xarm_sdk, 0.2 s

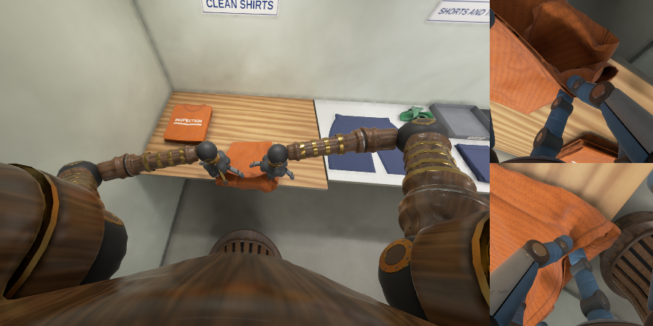R 519 -105 894, 23 -5 -97, -95 22 -24, 0, tips 0 -11 182, 116 0 177, 0 7 183, -116 0 176. L 508 168 895, 23 -5 -97, -94 22 -24, 0, tips 0 6 181, 116 0 177, -3 -10 183, -127 0 172. Base. Head 5 60. Camera 103 7 1698, 49 4 -87, 9 -100 0
right.set_servo_cartesian([519.1, -104.8, 893.5, -166.3, 0.2, -103.2])
right.set_gripper_position(0)
right.move_thumb(0.0, -11.0, 182.1)
right.move_index(115.5, 0.0, 177.0)
right.move_middle(0.5, 7.4, 182.6)
right.move_ring(-116.0, 0.0, 176.5)
left.set_servo_cartesian([508.2, 168.0, 895.2, -166.1, 0.1, -103.3])
left.set_gripper_position(0)
left.move_thumb(0.0, 5.9, 180.7)
left.move_index(116.0, 0.0, 176.7)
left.move_middle(-2.6, -9.5, 183.5)
left.move_ring(-127.1, 0.0, 172.3)
base.move(0.0, 0.0, 0.0)
head.move(4.9, 60.0)

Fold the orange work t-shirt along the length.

right.set_servo_cartesian([525.0, -103.9, 905.8, -167.0, 0.5, -103.2])
right.move_thumb(0.0, 21.0, 160.8)
right.move_index(116.5, 0.0, 176.6)
right.move_middle(0.5, -36.6, 151.6)
right.move_ring(-116.0, 0.0, 176.4)
left.set_servo_cartesian([515.1, 168.9, 907.4, -166.6, -0.1, -103.3])
left.move_thumb(0.0, -22.2, 161.6)
left.move_index(115.6, 0.0, 176.9)
left.move_middle(-0.2, 36.4, 151.8)
left.move_ring(-129.2, 0.0, 171.3)
base.move(-0.2, 0.0, 0.0)
